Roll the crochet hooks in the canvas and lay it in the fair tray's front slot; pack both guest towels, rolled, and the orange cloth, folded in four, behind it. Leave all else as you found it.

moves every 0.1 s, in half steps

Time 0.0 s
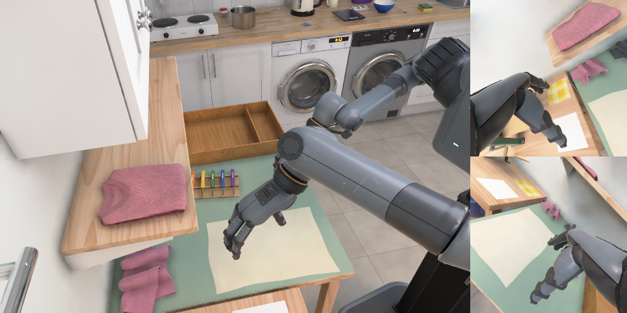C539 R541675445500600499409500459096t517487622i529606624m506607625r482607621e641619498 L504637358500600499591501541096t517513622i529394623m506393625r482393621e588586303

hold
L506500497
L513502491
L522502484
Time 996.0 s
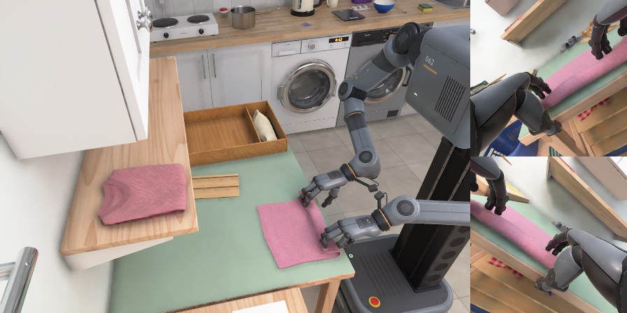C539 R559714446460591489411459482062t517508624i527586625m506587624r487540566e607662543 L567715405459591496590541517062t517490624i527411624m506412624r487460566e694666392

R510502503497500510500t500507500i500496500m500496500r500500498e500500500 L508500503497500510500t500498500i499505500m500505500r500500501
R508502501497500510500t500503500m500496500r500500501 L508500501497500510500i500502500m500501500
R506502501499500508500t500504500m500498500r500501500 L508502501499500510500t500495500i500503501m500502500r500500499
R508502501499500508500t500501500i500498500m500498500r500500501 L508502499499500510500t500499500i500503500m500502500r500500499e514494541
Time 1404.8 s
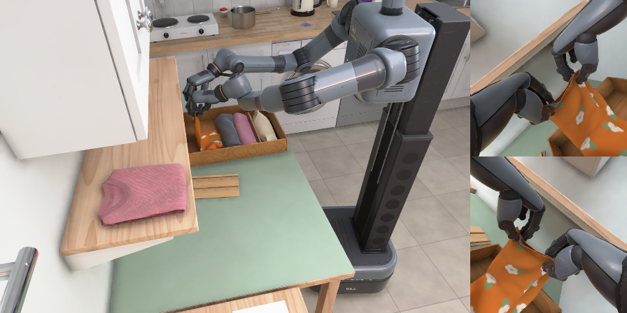C539 R448669546465591478421458455000t518542621i524558624m506558623r486543557e565653600 L452669524459591506591541490000t517459622i524443624m506444623r486457556e536607443

R479526496498500504500 L479526496500498504500
R481524496498500502500 L482524498500500504500
R484520498498500502500 L483518496500500504500
R488516497498500502500 L488516497500500504500
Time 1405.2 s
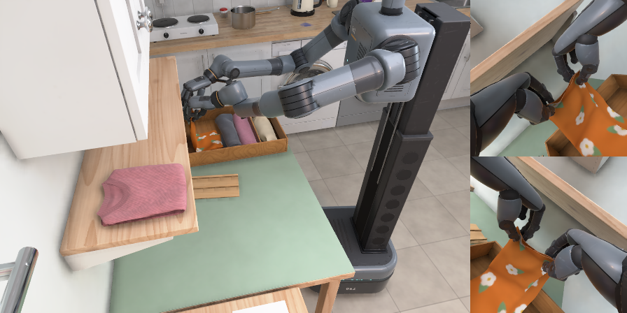C539 R443674545463590476422456455000t518542621i524558624m506558623r486543557e563653597 L447674523457590506589544490000t517459622i524443624m506444623r486457556e536612446

R490512497498500502500 L490514497
R492508499 L492510499e499502508
R496506498500500502500 L496506500
R498504500 L498502500500500502500
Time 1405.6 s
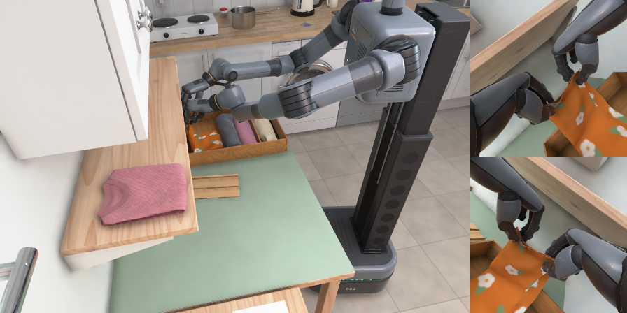C539 R441676545462589476423455456000t518542621i524558624m506558623r486543557e562652596 L445677523456589506589545490000t517459622i524443624m506444623r486457556e536613447

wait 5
R500498500
hold
hold
hold
R502502500 L500502500
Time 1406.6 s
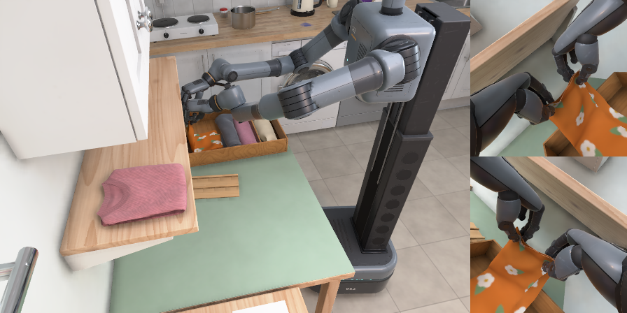C539 R441676545462589476423455456000t518542621i524558624m506558623r486543557e562652596 L445677523455589506589545490000t517459622i524443624m506444623r486457556e536613447

R502504500 L500504500
R500506500 L502506502500500498500
R500508502500498498500 L502508502
R502510502 L502510502
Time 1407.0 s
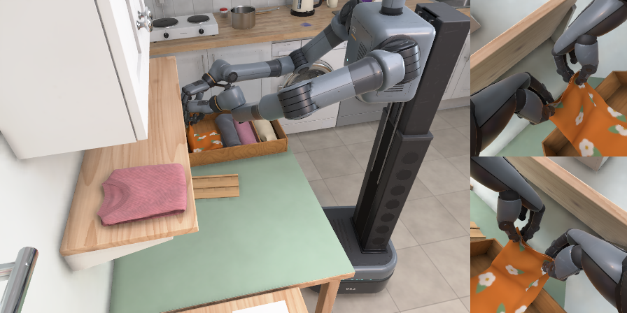C539 R441678545462589476423455455000t518542621i524558624m506558623r486543557e562652596 L446678523456589506589545490000t517459622i524443624m506444623r486457556e536614448

R504512502 L502512502500502498500
R506516501502500498500 L504514502
R506518503 L506516501500502498500
R508520503 L508518503
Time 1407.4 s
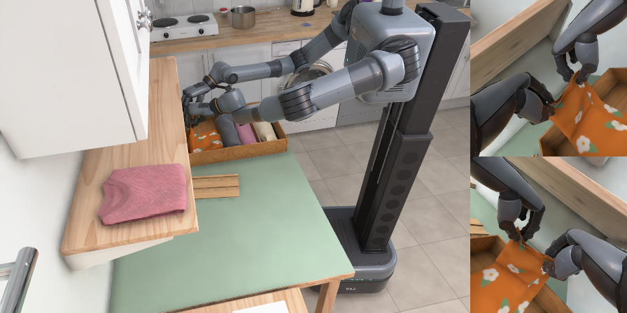C539 R442681545463590476422456455000t518542621i524558624m506558623r486543557e562653597 L446681523457590506589543489000t517459622i524443624m506444623r486457556e536616448

R508520503502498498500 L508520503502502498500
R508520501 L508520503
R508520503502500498500 L508520501500500498500
R512522503 L512520501500500496500e500500502
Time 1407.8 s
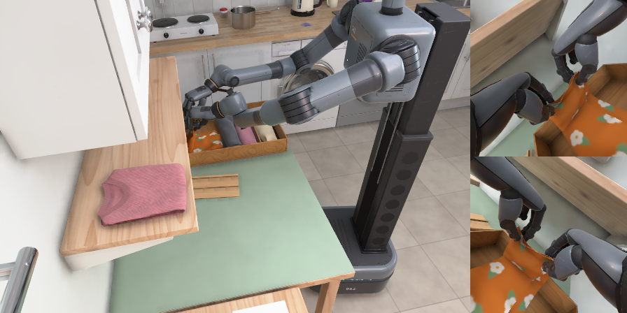C539 R444686546465591477422458454000t518542621i524558624m506558623r486543557e564654597 L448686524458591507590542489000t517459622i524443624m506444623r486457556e537618448

R514520503502498498500 L514520503500502496500
R516522502502498496500 L517520504
R516522502 L519524504500500498500
R518522502502498498500 L518524502500500496500
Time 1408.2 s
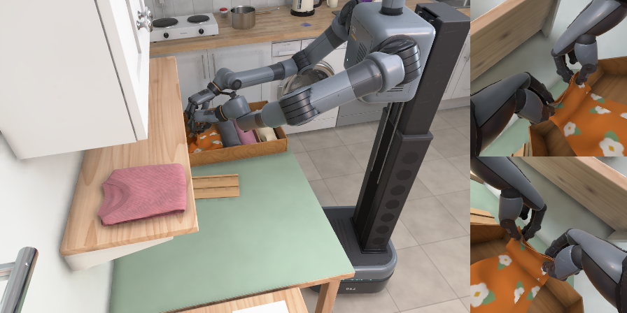C539 R447691547467592477422460453000t518542621i524558624m506558623r486543557e566655598 L452691525460592507591540488000t517459622i524443624m506444623r486457556e537620449

R520522502502498498500 L518522502500502496500
R519522504502500496500 L519520504500502496500
R519520504502500496500 L519520504
R516520502 L517520504500500496500
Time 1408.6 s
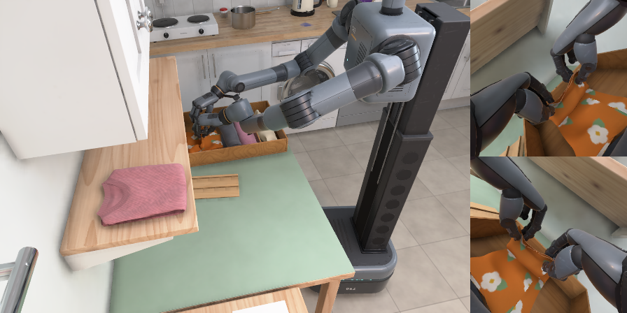C539 R452695547469593478421462452000t518542621i524558624m506558623r486543557e569657599 L456695525463593507592538487000t517459622i524443624m506444623r486457556e538622448

R516520502502500498500 L517520504
R516516502502500498500 L517518504500500496500
R516516502502500496500 L516516502e500500502
R514516503 L514516503498500498500
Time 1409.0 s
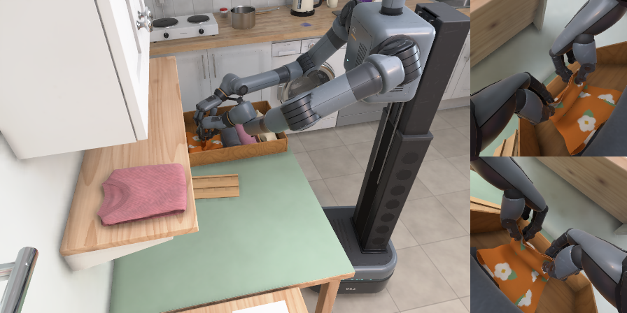C539 R455700548471594479420465451000t518542621i524558624m506558623r486543557e572658599 L459700526466594507593535487000t517459622i524443624m506444623r486457556e539623449

R514516503502500498500 L514516503498500496500
R514516503502500498500 L514514503500500496500
R512514503502500496500 L512514503
R512512503 L512514503500500498500
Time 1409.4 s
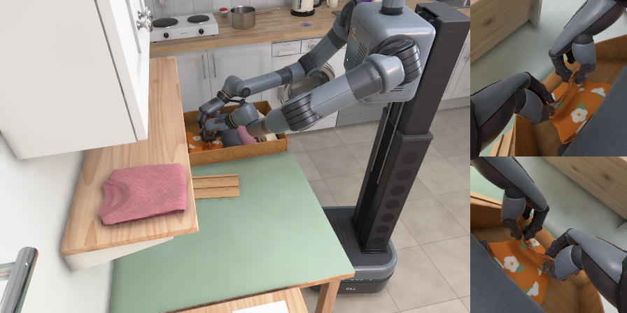C539 R458703548473594481419467451000t518542621i524558624m506558623r486543557e574659600 L462703527467594506593533487000t517459622i524443624m506444623r486457556e539625450

R512512503502500498500 L512512501
R510512503 L512510503500500498500
R510510501 L510510503500500498500
R508508501 L508508501
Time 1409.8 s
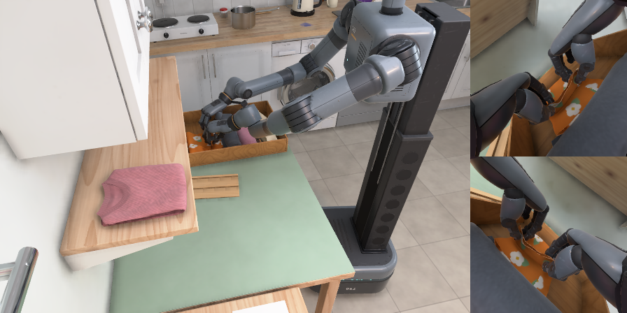C539 R460705549474595481419468451000t518542621i524558624m506558623r486543557e576660600 L465705527469595506594532487000t517459622i524443624m506444623r486457556e540626450

R508506501 L506506499500500498500
R506504501502498500500 L506506501
R504504502 L504504502
R502504502500500498500 L504502500
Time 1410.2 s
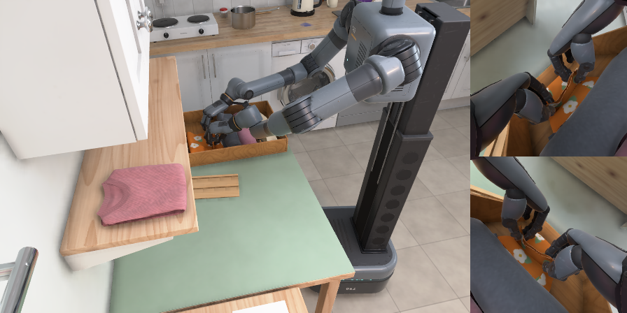C539 R462707549474595482420469450000t518542621i524558624m506558623r486543557e577660601 L466707528470595506594531487000t517459622i524443624m506444623r486457556e540627450

L502502500
R502500500
hold
hold
hold
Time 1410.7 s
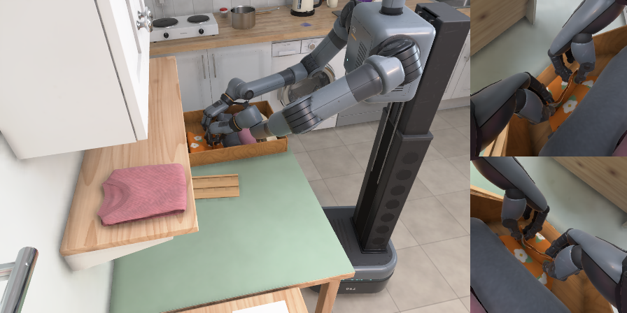C539 R462707549475595482419469450000t518542621i524558624m506558623r486543557e577660601 L466707528470595506594531487000t517459622i524443624m506444623r486457556e540627450

R500500500500500502500 L502500500500500502500
R502500500498500504500 L502500500500500504500
R504502502496500504500 L504500500501500506500
R504502502497500506500 L504500500501500508500
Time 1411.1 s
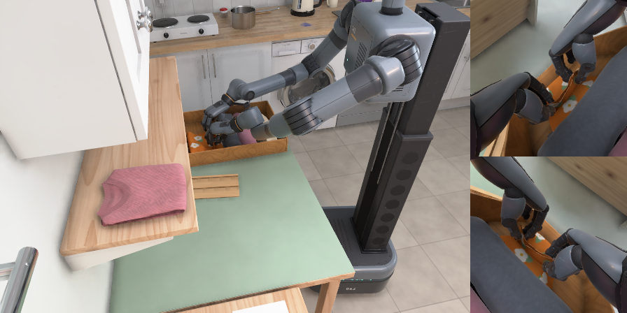C539 R463708549472594480420466450000t518542621i524558624m506558623r486543557e578661601 L467707528466594506593534487000t517459622i524443624m506444623r486457556e540628449

R504500502497500508500 L504500500501500508500
R504500502495502511500 L506502501501500510500t501491497
R504502504497502508500t500508497 L506502501501500508500t501493498i500505499m500503499
R504500502498500504500 L506500499503500506500i500504499
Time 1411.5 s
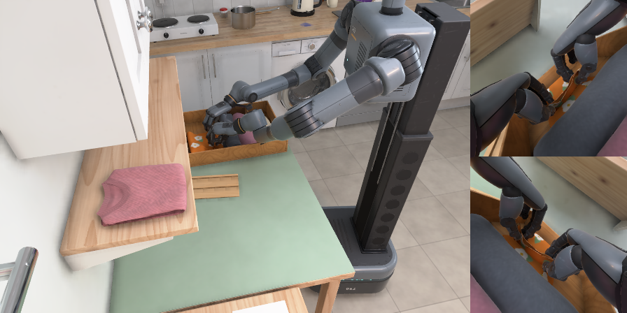C539 R463708550467592478422460452000t518542621i524558624m506558623r486543557e581662601 L468708528461592507591539487000t517459622i524443624m506444623r486457556e542630449

R504498502t500504499i500495498m500498499r500499502 L504498500t500497499i500502499m500501499r500501502e498494498
R504500502t499496501i500501500m500501501r500498506 L504500500500500500500t500503500i500499500m500498500r500501505e496492500
R502500502t499489502i500505500m500505501r500499506 L502498500t499510502i501494501m500493501r500500507
R502500502t499488502i501506501m500506501r500499506 Lt499511502i501493501m500492501r500500507
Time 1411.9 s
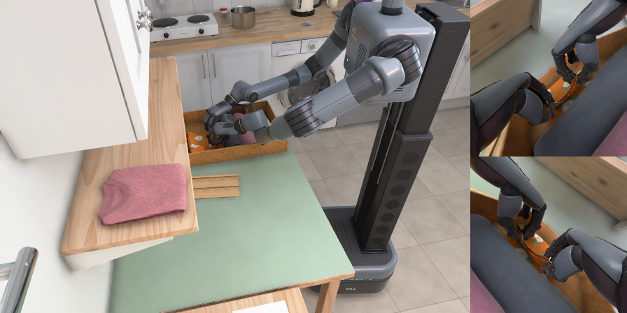C539 R464708550466591478422460452005t517538622i525559624m506560624r487541562e582662602 L468707528460591508590541487005t517463622i525441624m506441624r487458561e541629449

Rr500499505 Lm500495501r500501505
Rt500496500i500502500m500501500 L502500500t500503500i500498500r500502504
Rt500499500r500500502 Lr500501502
hold
R500498500
hold
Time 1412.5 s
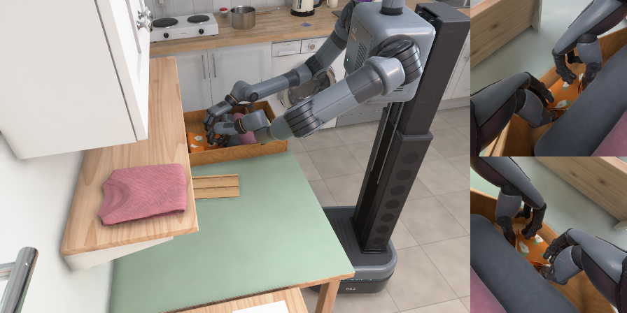C539 R464708550466592478422460452017t517530624i525564624m506564624r487540567e582662602 L469707528460591508591541487017t517470623i525436625m506436625r487460567e541629449

R500496504 L502498498500500498500
R499496506500500498500 L501496494
R499494508 L501492492500500498500
R499492508502500498500 L501490490
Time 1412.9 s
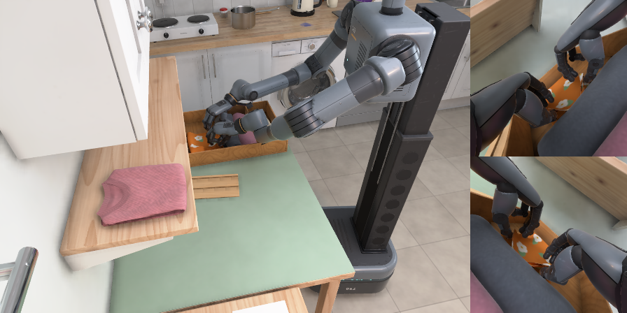C539 R464707551467592478422460452017t517530624i525564624m506564624r487540567e582662603 L469707527461592508591539487017t517470623i525436625m506436625r487460567e541628447

R499490510 L501490488500500498500
R497488510 L503490490
R497486512502500498500 L503488490500500498500
R499486512 L503486490
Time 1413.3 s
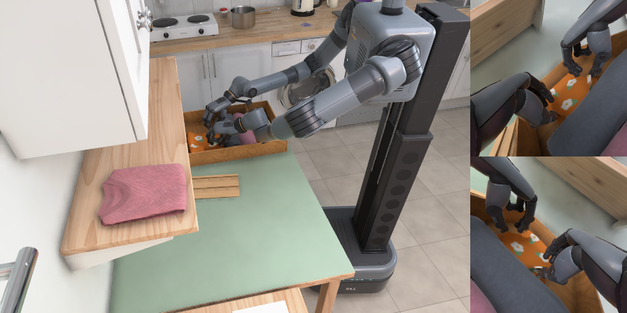C539 R464704554468593479421462452017t517530624i525564624m506564624r487540567e581661605 L469704524463592507592538487017t517470623i525436625m506436625r487460567e541626444

R501484510502500498500 L505482491500500496500
R503480508 L507478493
R505472508502500498500 L507474493500500498500
R509470509 L510470495498500498500e495474486
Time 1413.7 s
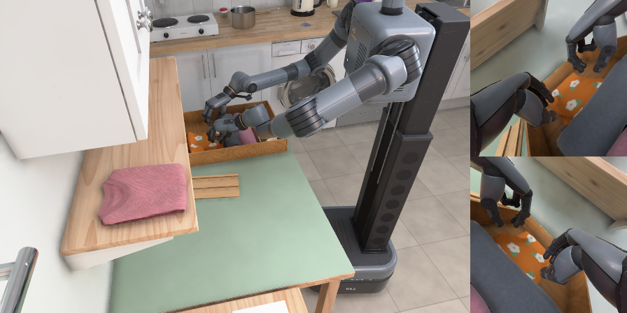C539 R464700556470593480421464451017t517530624i525564624m506564624r487540567e581659607 L471700522465593507592536487017t517470623i525436625m506436625r487460567e541623441

R509466509502500498500 L512466495500500496500
R509466511 L513466493
R511466511500500498500 L513468493500500498500
R511468513 L515466492
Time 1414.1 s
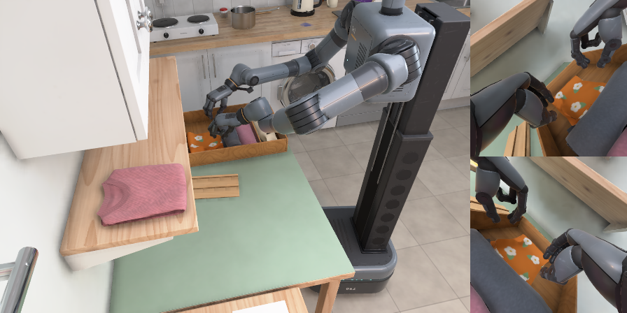C539 R467693558471594481420465451017t517530624i525564624m506564624r487540567e583658611 L474692521466594507593534487017t517470623i525436625m506436625r487460567e541618437

R512466517 L517466490
R514468519 L519468488e502476482
R514466521 L521466486e504470477
R516464522 L525466485
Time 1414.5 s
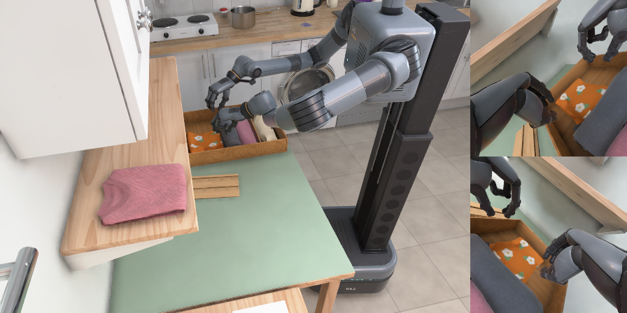C539 R469685562471594481420465451017t517530624i525564624m506564624r487540567e585656615 L478685518466594507593534487017t517470623i525436625m506436625r487460567e541613432

R518464522 L527466485
R519464524e516490520 L526464483
R519468524e516490518 L524468483
R516472522e514488519 L523472486
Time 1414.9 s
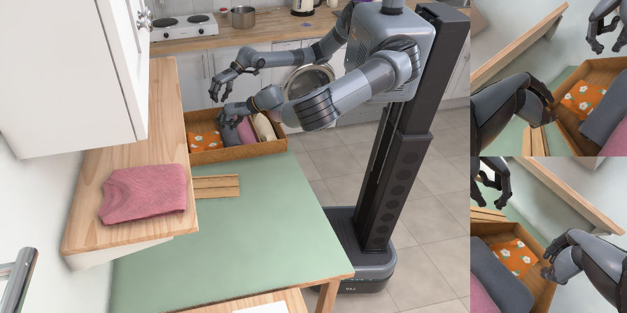C539 R473677567471594481420465451017t517530624i525564624m506564624r487540567e589653620 L483677515466594507593534487017t517470623i525436625m506436625r487460567e544608426

R514478519e512490517 L521476490
R512480517 L517480490
R509484511 L511484491
R505488510 L510490495
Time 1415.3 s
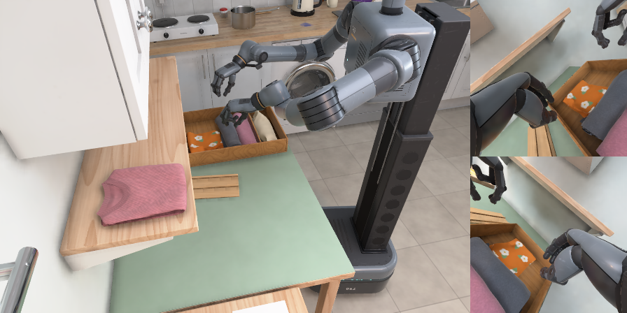C539 R476673571471594481420465451017t517530624i525564624m506564624r487540567e591652623 L487673513466594507593534487017t517470623i525436625m506436625r487460567e545605423

L506494497
hold
R502500500
hold
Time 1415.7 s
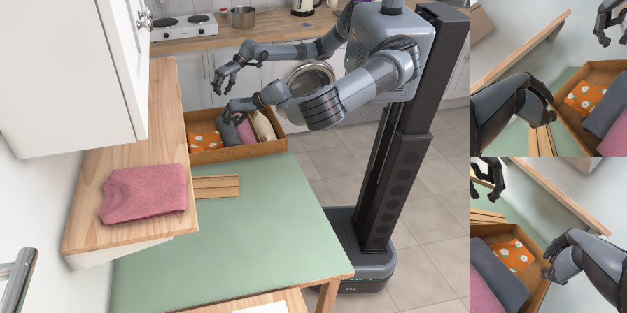C539 R477672572471594481420466451017t517530624i525564624m506564624r487540567e592651624 L488672512466594507593534487017t517470623i525436625m506436625r487460567e546605422

hold
hold
R502500502i500501500m500501500 L502500496t500501500i500499500m500499500
R504500504t500498500i500502500m500503500 L503502492t500503500i500498500m500498500
R511498507502502498500i500502500 L507502487498500498500m500498500
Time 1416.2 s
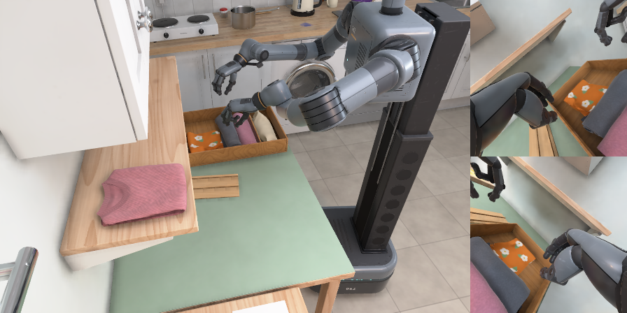C539 R477672572472594481420466451020t517529624i525565624m506565624r487540567e592651624 L488672511467594507593534487020t517472623i525435625m506435625r487460567e546605422

R515496508t500497500i500503500m500503500 L510500483i500498500m500498500
R517496512500504498500t500497500i500503500m500503500 L512500479500500498500t500503500i500497500m500497500
R520498514500504498500t500497500 L513502474e514488480
R524498518502504498500t500495500i500505500m500504500 L517500470500500496500t500505500i500495500m500495500
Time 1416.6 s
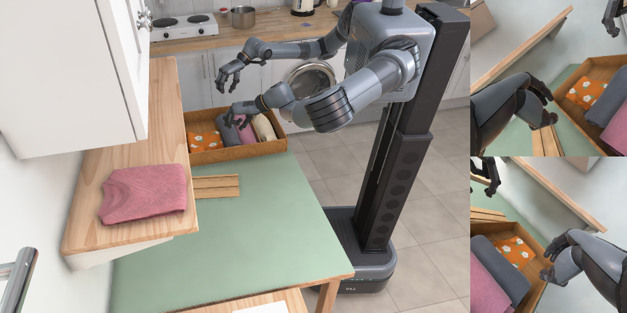C539 R482672575473595482418467453027t517525624i525568624m506569624r487540567e596651625 L491673506468595506594533486026t516475623i525432625m506432625r487460567e549603418

R526496519502506498500t500497500i500503500m500502500 L519500468t500502500i500498500m500498500
R528496519502506498500t500494500i501506500m500506500 L519502466500500496500t500506500i501494500m500494500
R528496519502506498500t500498500i500502500m500502500 L518502464498500496500t500502500i500498500m500498500
R528496519502506498500t500493500i501506500m500507500 L518502464498500496500t500507500i501494500m500494500
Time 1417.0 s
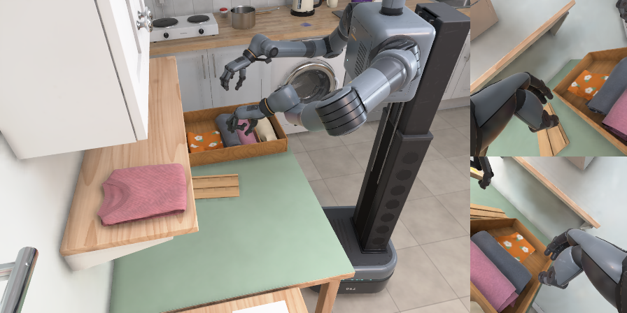C539 R488671579473595485415469457036t517520624i526574625m506573624r487540567e602650627 L495673498471596505595530486036t516479623i526427625m506427625r487460567e554601412

R528496519502506496500t500498500i500502500m500502500 L519502466500500496500t500502500i500499500m500498500
R528496519502504498500t500493500i501506500m500507500 L519502466500498496500t500507500i501494500m500494500
R528496519502504498500t500498500i500502500m500502500 L519502466t500502500i500498500m500499500e524482479
R528496519502506496500t500493500i501506500m500506500 L519502466498500496500t500506500i501493500m500494500e524482477
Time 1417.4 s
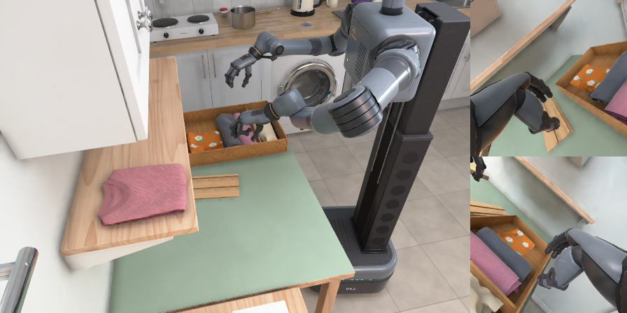C539 R494670584475596487413471459047t517515624i526579625m506579625r487540567e609648629 L500673491473596505595527487046t516485624i526422625m506422625r487460567e560598407

R528498519502506496500t500498500i500502500m500501500 L519500466t500501500i500498500m500498500e530484479
R526498519502506498500t500493500i501506500m500506500 L518502464500500496500t501506500i501494500m500493500
R526496519502506498500t500498500i500502500m500502500 L518502464500500496500t501502500i500499500m500498500
R528496519502506498500t500493500i501507500m500507500 L519502466500498496500t500507500i501494500m500494500
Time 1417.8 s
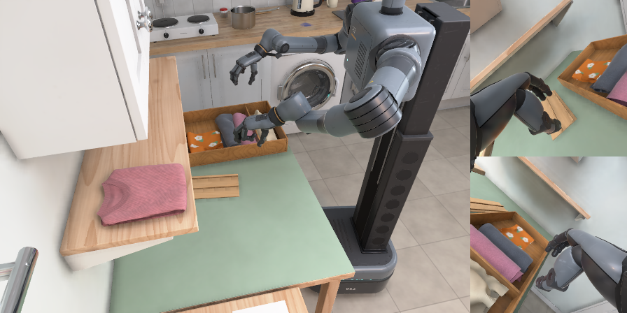C539 R500669588476596489411474463057t516510624i527584625m506584625r487540567e616647630 L504674483476597504596524487055t517489624i527417625m506417625r487460567e567595402

R528496521502506498500t500498500i500502500m500502500 L519502466500498496500t500502500i500498500m500499500
R528496521502504496500t500493500i501506500m500506500 L519502466498500496500t500507500i501493500m500494500
R528496519502504496500t500498500i500502500m500502500 L519502466498500496500t500502500i500498500m500498500
R528496519502506498500t500493500i501507500m500507500 L519502466500500496500t500507500i501494500m500493500
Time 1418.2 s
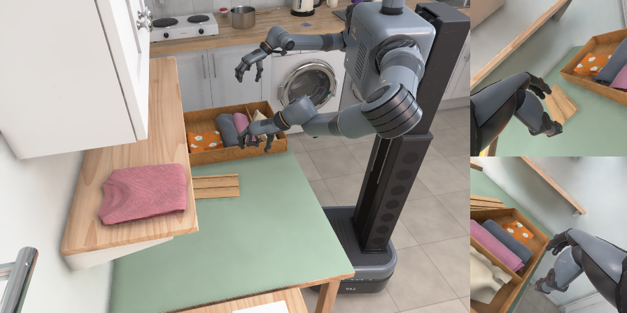C539 R506669593478597491409476466068t516504624i527589625m506589625r487540567e622645631 L508674475479598503597522487066t517494624i527412625m506412625r487460567e575593398

R526498519502506498500t500497500i500503500m500503500 L519502466500500496500t500503500i500498500m500497500
R526496519502506498500t501493500i501507500m500507500 L519502466t500508500i501493500m500492500
R526496519502506498500t501497500i500503500m500503500 L519502466500500496500t500503500i500497500m500497500
R526498517502504498500t500493500i501507500m500508500 L515502468t500507500i501493500m500493500
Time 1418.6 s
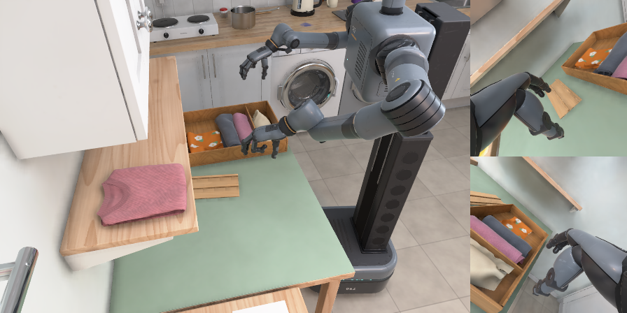C539 R512668597479597493407478470081t517498624i528596625m506596625r487540567e629643630 L512675468481598503597519487079t517501624i528406625m506405625r487460567e583589395

R522498516502504498500t500497500i500503500m500503500 L513502472500500498500t500503500i500497500m500497500
R517498512500504498500t500493499i501506500m500507500 L512502479498500498500t500508499i500495500m500492499
R515498510500504498500t500497499i500503500m500503500 L510500483t500503500m500496500
R511500509t500494498i501506499m500507500 L507500487500498498500t501507498i501493498m500492499
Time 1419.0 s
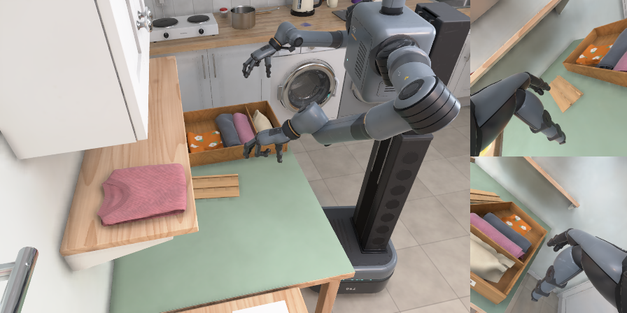C539 R516668600480598494406479473096t516490623i529603624m506602625r487540567e634642629 L515675463482598502598518487093t516508623i529399625m506398625r487460567e589587394

R507498505 L505500489i501494498m500494500
R504500502 L501500494500500498500m500496500
hold
L500500500t500501500
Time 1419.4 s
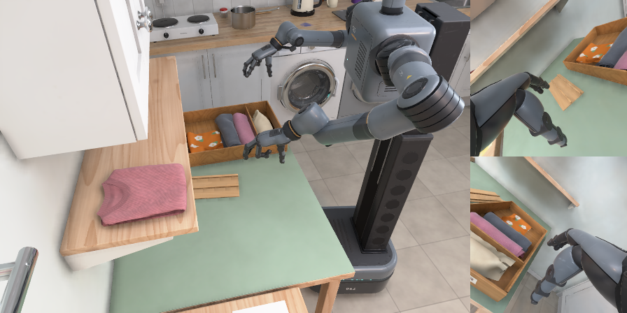C539 R517668600480598494406479473096t517488622i529604624m506607625r487540567e635641629 L515675462483599502598517487096t517513622i529394623m506393625r487460567e590586393

hold
hold
hold
hold
